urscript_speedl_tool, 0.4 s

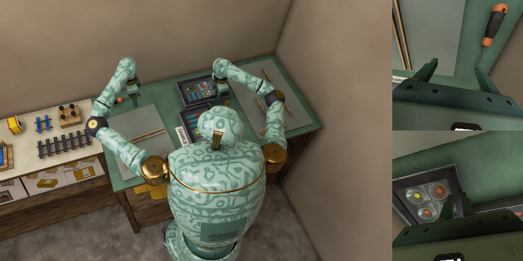R 178 1286 1035, 0 100 0, 34 0 -94, 19. L -252 1230 959, 0 100 0, -35 0 94, 90. Base. Camera 2138, 4 85 53, 100 -5 0

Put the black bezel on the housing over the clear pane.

speedl(in_tool([-0.006, -0.007, -0.012, 0.00, 0.00, 0.00]), a=5) # right
rq_move(233) # right
speedl(in_tool([0.000, 0.000, 0.000, 0.00, 0.00, 0.00]), a=5) # left
rq_move(46) # left
set_base([0.000, 0.000, 0.000])
